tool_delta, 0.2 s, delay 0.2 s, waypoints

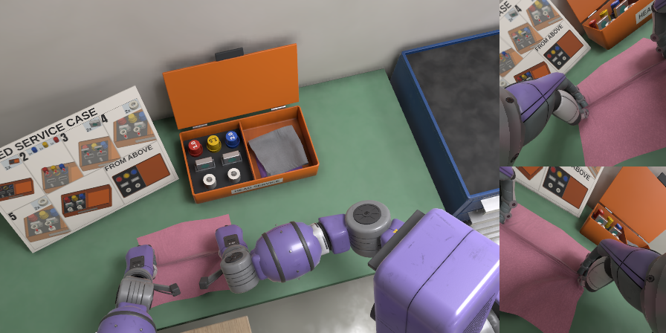R -88 1285 350, 0 100 1, -23 -1 97, 0, tips 14 42 122, 21 57 124, 4 57 124, -12 54 122. L -279 1286 306, 0 100 1, 23 1 -97, 1, tips 16 -42 122, 21 -57 124, 4 -58 124, -12 -56 122. Base. Camera 1300, -2 91 41, 100 3 0

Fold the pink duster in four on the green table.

R500500499501500500500t503509497i500494498m500498499r500499500 L499501500500500500499t501491497i500506499m500502500r500500500 B500500500
